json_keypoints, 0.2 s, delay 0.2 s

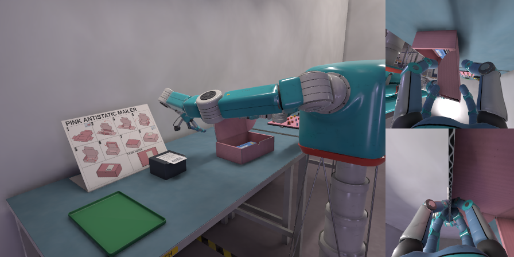R 517 49 1022, 90 43 6, -25 63 -74, 1, tips 0 -7 122, 8 0 122, 0 7 122, -7 0 122. L 561 219 975, -27 -70 -66, 71 32 -63, 62, tips 0 38 123, 37 0 123, 0 -38 123, -38 0 123. Base. Camera -279 1022 1282, 73 -63 -27, -67 -74 -5
{"right": {"points": [409.1, -2.6, 1015.0, 519.9, 42.2, 1030.0, 514.7, 55.3, 1014.8], "thumb": [0.0, -6.6, 121.9], "index": [7.7, 0.0, 122.5], "middle": [0.0, 7.5, 122.3], "ring": [-7.4, 0.0, 122.1]}, "left": {"points": [594.1, 302.8, 1054.5, 590.4, 232.1, 949.3, 532.0, 206.2, 1000.8], "thumb": [0.0, 37.6, 123.4], "index": [37.4, 0.0, 123.1], "middle": [0.0, -38.0, 122.9], "ring": [-37.5, 0.0, 123.2]}, "base": [0.0, 0.0, 0.000]}

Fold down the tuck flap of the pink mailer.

{"right": {"points": [403.6, -3.0, 1041.9, 516.6, 39.3, 1037.8, 506.9, 55.6, 1020.5], "thumb": [0.0, -10.0, 122.3], "index": [10.7, 0.0, 122.7], "middle": [0.0, 10.5, 122.6], "ring": [-10.4, 0.0, 122.4]}, "left": {"points": [594.5, 303.0, 1054.4, 590.9, 232.3, 949.0, 532.1, 206.2, 1000.9], "thumb": [0.0, 38.1, 123.2], "index": [38.1, 0.0, 123.0], "middle": [0.0, -38.1, 122.8], "ring": [-37.6, 0.0, 123.1]}, "base": [0.1, 0.0, 0.000]}
